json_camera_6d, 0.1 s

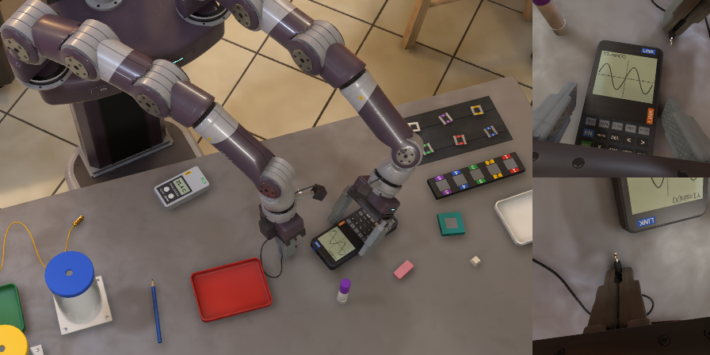R 43 150 1866, 12 67 73, 56 56 -61, 6. L 177 118 1875, -47 77 42, -60 -63 49, 94. Camera 1695, 2 -51 -86
{"right": {"position": [0.043, 0.150, 1.866], "rotation": [0.819, -0.486, 0.306, 0.561, 0.564, -0.607], "gripper": 0.006}, "left": {"position": [0.177, 0.118, 1.875], "rotation": [-0.649, 0.020, -0.761, -0.597, -0.633, 0.493], "gripper": 0.094}}

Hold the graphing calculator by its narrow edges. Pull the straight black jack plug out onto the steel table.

{"right": {"position": [0.044, 0.150, 1.867], "rotation": [0.819, -0.486, 0.305, 0.561, 0.563, -0.608], "gripper": 0.017}, "left": {"position": [0.176, 0.118, 1.875], "rotation": [-0.649, 0.019, -0.760, -0.597, -0.632, 0.494], "gripper": 0.094}}
